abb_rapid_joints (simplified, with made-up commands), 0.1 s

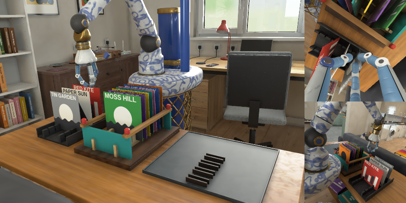R joints 1 26 -6 102 4 55 -10, 502 -34 246, -6 2 -100, 100 3 -6, 14, tips 0 -15 146, 13 7 146, -13 8 146. Torso joints 541. Base. Camera 1295 792 502, -80 -52 -30, -53 85 -4
MoveAbsJ [0.5,26.2,-5.6,101.9,4.1,55.4,-9.7], v10, fine, tool0;
g_MoveTo 14.3;
Set_thumb [0.0,-15.3,146.4];
Set_index [13.4,7.3,146.4];
Set_middle [-12.8,7.6,146.4];
Set_torso [540.8];
Set_base [0.0,0.0,0.0];

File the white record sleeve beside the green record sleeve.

MoveAbsJ [5.8,26.9,-7.0,102.7,4.1,53.9,-15.3], v300, fine, tool0;
g_MoveTo 15.0;
Set_thumb [0.0,-15.5,146.4];
Set_index [14.0,7.1,146.4];
Set_middle [-13.1,7.9,146.6];
